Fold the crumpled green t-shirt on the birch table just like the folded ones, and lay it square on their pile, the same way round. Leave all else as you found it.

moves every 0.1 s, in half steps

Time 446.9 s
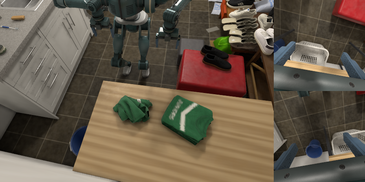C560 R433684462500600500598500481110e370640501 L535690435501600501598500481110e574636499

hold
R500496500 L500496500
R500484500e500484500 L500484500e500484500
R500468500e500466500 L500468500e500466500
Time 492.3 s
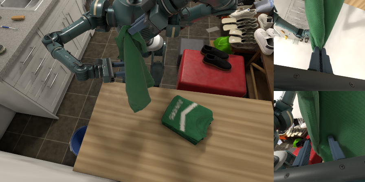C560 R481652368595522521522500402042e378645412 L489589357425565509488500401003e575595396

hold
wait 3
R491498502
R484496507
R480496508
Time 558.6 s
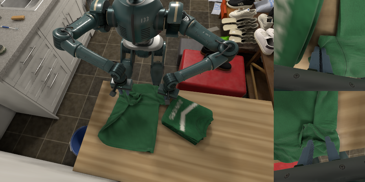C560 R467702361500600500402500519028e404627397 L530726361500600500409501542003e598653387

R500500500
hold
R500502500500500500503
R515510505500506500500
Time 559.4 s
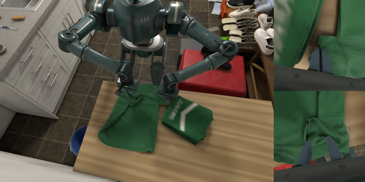C560 R476707364500600501405500531034e412628394 L530726361501600500409501542003e598653387

R548528516500520500500
R548528516500520500500
R545528518500518500500
R530530512500512500500
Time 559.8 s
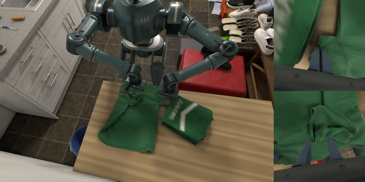C560 R486714368500600501410499544034e421630392 L530726361501600500409501542003e598653387

R511530504
R500532500
R500532500
R502532500
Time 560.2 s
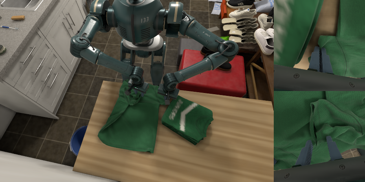C560 R488721368500600501411500546034e424634390 L530726361501600500409501542003e598653387

R500532500
R498520500
hold
hold
R500500500
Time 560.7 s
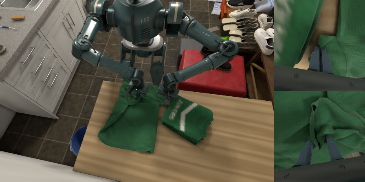C560 R488725368500600500411500546034e424637390 L530726361501600500409501542003e598653387

hold
hold
R500500500500500500496
hold
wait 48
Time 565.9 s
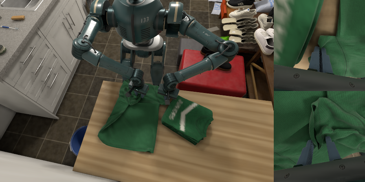C560 R488725368500600500411500546030e424637390 L530726361501600500409501542003e598653387

R500500498500500500490
R500500498500500500490
R500500500500500500490
R500500500500500500504
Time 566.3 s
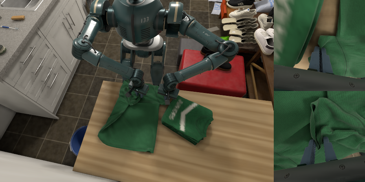C560 R488725368500600501411499546020e424637390 L530726361501600500409501542003e598653387

hold
R500500500500500500494
R500500500500500500494
hold
